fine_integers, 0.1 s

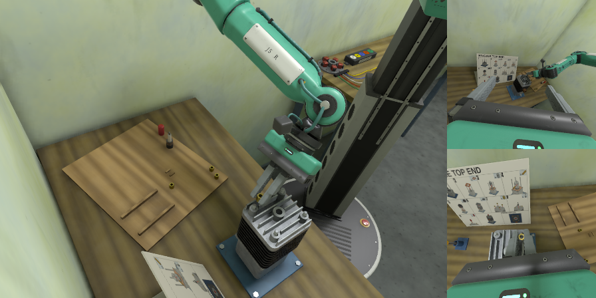R 513 -339 253, 55 -32 -77, -50 -87 0, 11. L 556 102 521, 18 -92 -34, -91 -29 29, 110. Camera 889 -359 754, -68 -12 -72, -29 95 11
51328,-33948,25308,27061,-7206,9713,1143,55593,10162,52096,17620,-10376,9563,11000

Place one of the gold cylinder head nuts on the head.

52233,-34531,24597,27063,-7214,9730,793,55631,10120,52079,17635,-10364,9569,11000
